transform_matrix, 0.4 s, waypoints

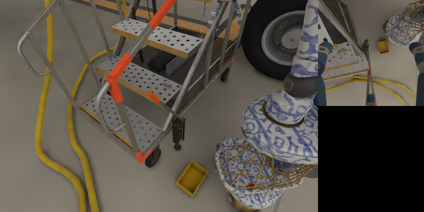R 243 -389 1106, 0 0 -100, 0 100 0, 142, tips 0 -82 147, 71 41 147, -71 41 147. Camera 592 448 1483, 0 -67 -74, -99 9 -8
matrix: -1.000 0.001 0.001 0.243 0.001 1.000 0.000 -0.389 -0.001 0.000 -1.000 1.106; gripper: 0.142; thumb: 0.000 -0.082 0.147; index: 0.071 0.041 0.147; middle: -0.071 0.041 0.147

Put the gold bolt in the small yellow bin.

matrix: -1.000 0.001 0.000 0.243 0.001 1.000 0.000 -0.389 0.000 0.000 -1.000 1.007
